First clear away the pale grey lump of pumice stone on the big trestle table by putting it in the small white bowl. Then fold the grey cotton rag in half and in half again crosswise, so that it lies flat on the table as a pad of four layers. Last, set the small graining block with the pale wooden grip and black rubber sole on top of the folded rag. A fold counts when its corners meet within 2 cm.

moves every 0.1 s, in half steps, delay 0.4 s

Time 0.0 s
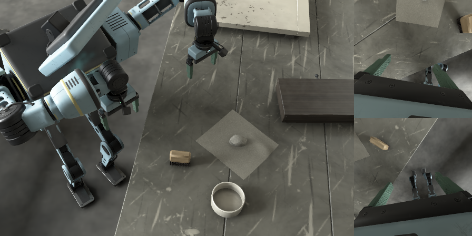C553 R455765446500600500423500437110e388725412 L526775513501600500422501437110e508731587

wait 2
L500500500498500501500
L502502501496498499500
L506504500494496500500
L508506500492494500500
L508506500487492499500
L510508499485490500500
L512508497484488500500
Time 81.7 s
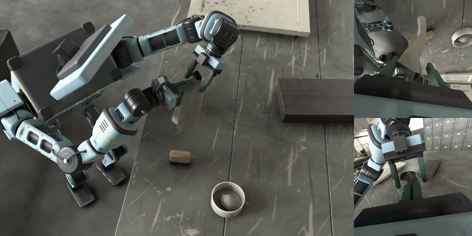C553 R515749474581517556556500417003e416789421 L517759478455582465561500421066e522760556

hold
L500500500500500500492
hold
L500500500500500500492
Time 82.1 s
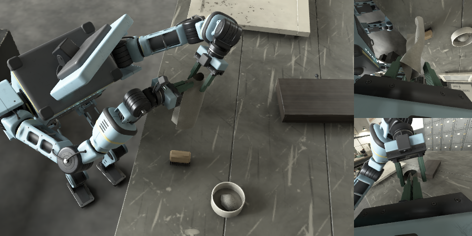C553 R515749474581517556556500417003e416789421 L518758477455582465561500421050e522760554

hold
L500500500500500500492
hold
L500500500500500500492
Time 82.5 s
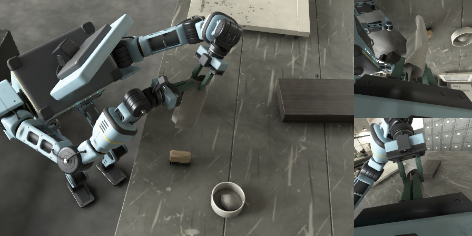C553 R515749474581517556556500417003e416789421 L518758477455582465561500421034e522760554

hold
L500500500500500500496
hold
hold
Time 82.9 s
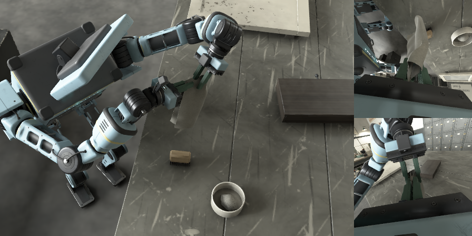C553 R515749474581517556556500417003e416789421 L518758477455582465561500421018e522760554

hold
hold
L507500504
L515500510
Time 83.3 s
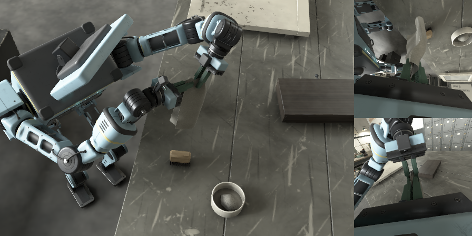C553 R515749474581517556556500417003e416789421 L518758477455582465561500421013e522760554

L518498514
L518498514
L518500514
L520500511
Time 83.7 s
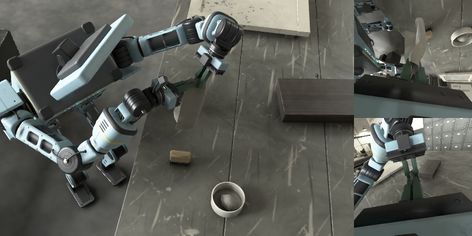C553 R515749474581517556556500417003e416789421 L519758478455582465561500421013e522760554

L518500512
L515498510
L510498508
hold
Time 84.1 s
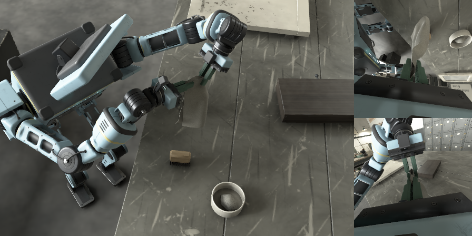C553 R515749474581517556556500417003e416789421 L523758480455582465561500421013e522760555

hold
hold
hold
hold
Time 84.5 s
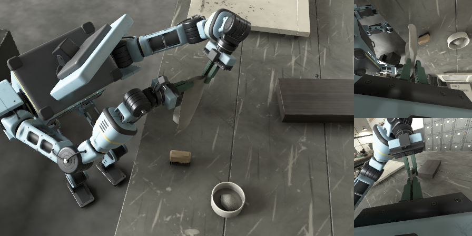C553 R515749474581517556556500417003e416789421 L526758482455582465561500421012e522761555

hold
hold
hold
hold
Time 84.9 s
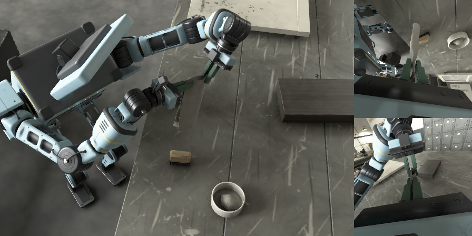C553 R515749474581517556556500417003e416789421 L526758482455582465561500421012e522761555

hold
hold
hold
hold
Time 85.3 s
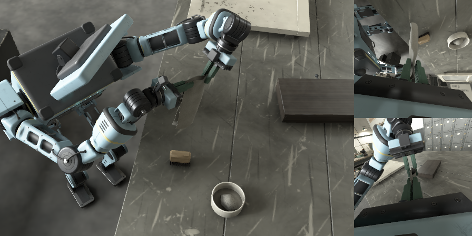C553 R515749474581517556556500417003e416789421 L526758482455582465561500421012e522761555

hold
hold
hold
hold
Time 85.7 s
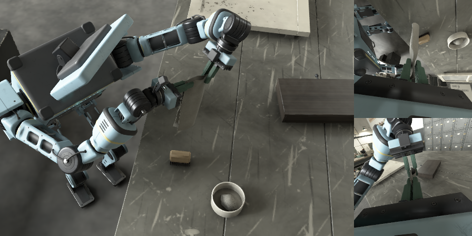C553 R515749474581517556556500417003e416789421 L526758482455582465561500421012e522761555

hold
hold
L500500500500500500495
hold
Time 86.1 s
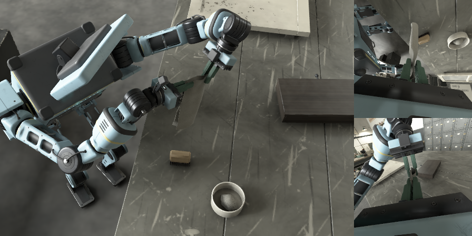C553 R515749474581517556556500417003e416789421 L526758482455582465561500421012e522761555

L500500500500500500495
L500500500500500500497
hold
hold
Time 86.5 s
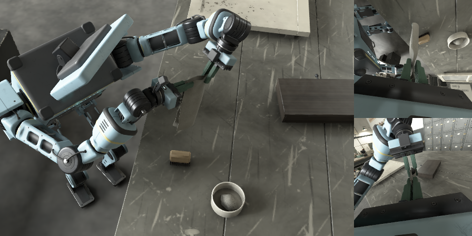C553 R515749474581517556556500417003e416789421 L526758482455582465561500421012e522761555

hold
hold
hold
R495504505 L497504505500502500500
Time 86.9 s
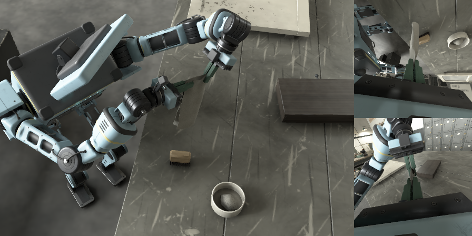C553 R515749474581517556556500417003e416789421 L526758482455582465561500421003e522761555

R490510511500504500500 L492508510500504500500
R486518518500508500500 L488514518500508500500
R481524528500508500500 L483518523500510500500
R474530534500510500500 L479524528500514500500e500514531
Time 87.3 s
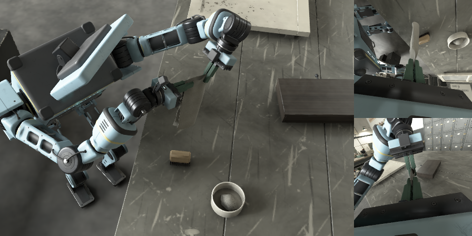C553 R515749474581517556556500417003e416789421 L526758482455582465561500420003e522761555

R469536539500514500500 L476526533500516500500
R468538544500514500500 L473528538500516500500
R467540546500514500500 L473530538500518500500
R468538544500514500500 L472530536501518502500
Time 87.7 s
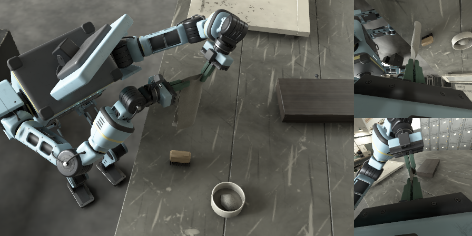C553 R511754478584517551552499415003e415792419 L523761486453582468556499417003e522763559

R470536541500514500500 L474528536501516502500
R472532536501512502500 L478524533500516500500
R475528531501510502500 L483520527500514500500
R483520521500508500500 L486514518500510500500
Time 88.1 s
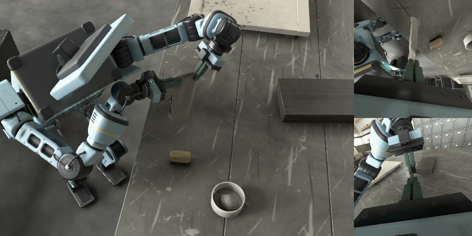C553 R505761486589517543544499410003e414799420 L518767493450582473546499411003e522767566

R489514513500506500500 L491508513
R494506508 L496504507500502500500
hold
hold
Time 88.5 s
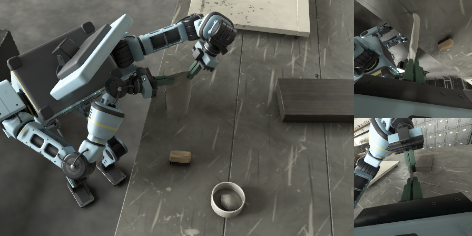C553 R499768494592517535536500407003e415804423 L513772500447582479536499407003e521771572

L502498499
hold
hold
hold
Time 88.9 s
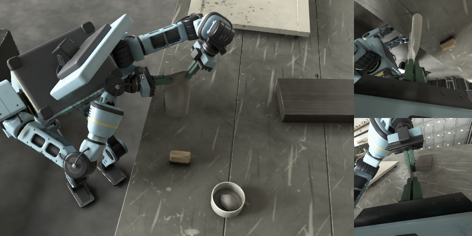C553 R498769496593517533533500406003e416806425 L511774502446582480534499406003e521772574

hold
hold
hold
hold
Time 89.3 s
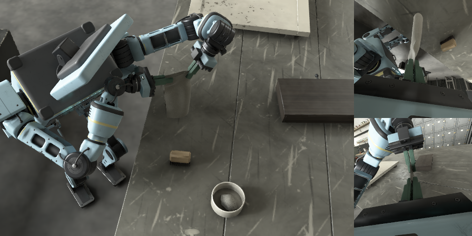C553 R498769496593517533533500406003e416806425 L511774502446582480534499406003e521772573

hold
hold
hold
hold
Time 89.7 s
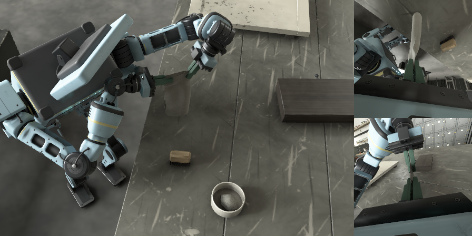C553 R498769496593517533533500406003e416806425 L511774502446582480534499406003e521772573

hold
R500504494 L503502495502500501500
R503508489501500502500 L505506488
R507514480503500503500 L507512480504500501500
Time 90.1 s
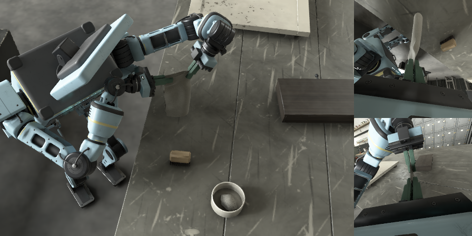C553 R498769496593517533533500406003e416806425 L511774502446582480534499406003e521772573

R509518471507500502500 L511516472505500503500
R511524462509500502500 L513520463507500502500
R513528457509500504500 L516526458509500504500e508492461
R516530452509500504500e475520476 L517528454509500504500e507490457
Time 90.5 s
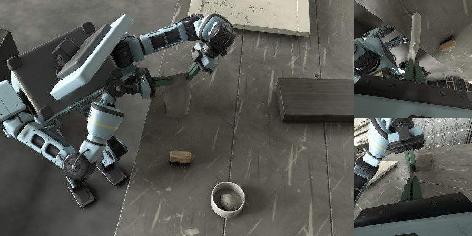C553 R499770495593517533533500406003e415806424 L512775500446582482534501406003e521772572

R518532450509500504500 L518530452509500504500
R517536448510500506500 L518534450509500504500
R517538448510500506500 L520538449509500504500
R517540448509500504500 L520538449507500502500
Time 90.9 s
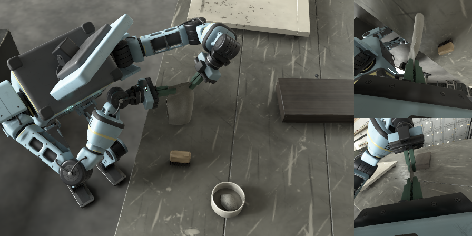C553 R501776487592517534533507406003e412811421 L515780492444582487533508406003e523771565

R518542450507500502500 L518540450504500501500
R516542452 L516542452504498501500
R515542455 L517542454
R514544459 L516542458498500499500
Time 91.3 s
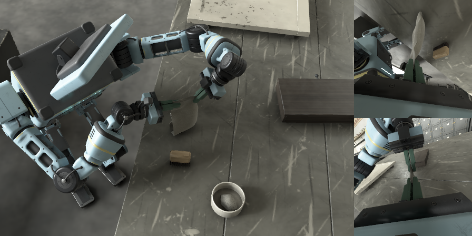C553 R505783476592517535533515407003e406816416 L519787482442581493533515407003e525771554

R512542461498500499500 L514542461
R512540466496500499500 L513538465495500497500
R511536470494500500500 L511534470493498498500e500508484
R508530477493500498500 L510530475493498498500e499504490
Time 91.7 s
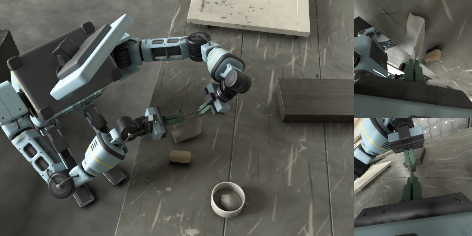C553 R509792465592517536533517407003e401820413 L522796472441581494533518407003e525773544

R506526482e489500490 L507524480493500498500
R503520487496500499500 L505518486
R502510491 L504510491
R501506498 L503504497498500501500
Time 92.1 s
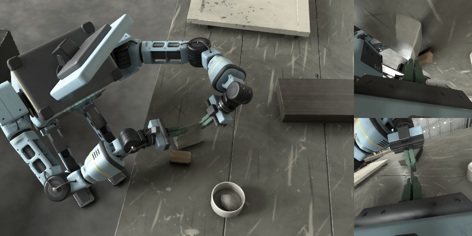C553 R512800458592517535533513407003e397823411 L525805465443581491533513407003e525776539

hold
hold
hold
hold
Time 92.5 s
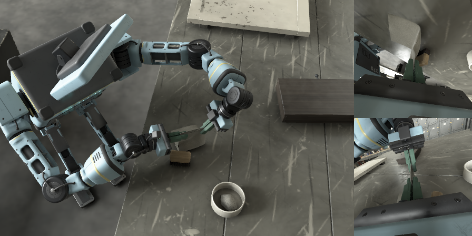C553 R512804456592517534533510406003e395823409 L526808462443582490533511406003e525777537

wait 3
R498502501498500499500 L500500500498500499500
R499502502493500498500 L500502500493500498500
R497504505487500497500 L499504502486500495500
R498506509482498494500 L500506506482502494500
R497508511480498493500 L500508508478504494500
R495510512475498492500 L500510506475504492500
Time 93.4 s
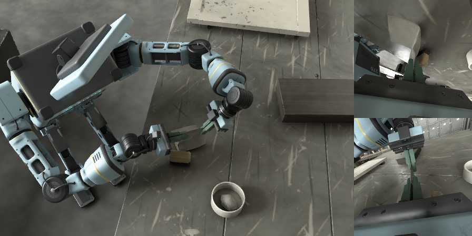C553 R512804456592517534533509406003e395823410 L526808462444582489533510406003e525777537

R493512514471496491500 L498510509471504491500
R494512516468496490500 L499512511470506489500
R494514518469494492500 L499514513470506487500
R494514518469492492500 L497514513470506487500
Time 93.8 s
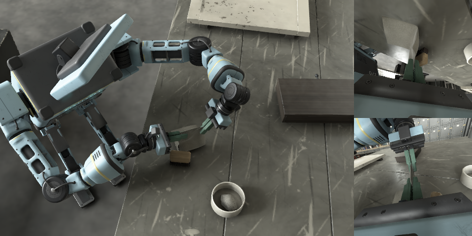C553 R512805457593517533534497406003e395823409 L526810463447582479531496405003e526779545

R493514519467490494500 L497514513470506489500
R493516519467490494500 L497514513472508489500
R493516519470488496500 L497514513476508488500
R491518521470486498500 L498516515478508487500
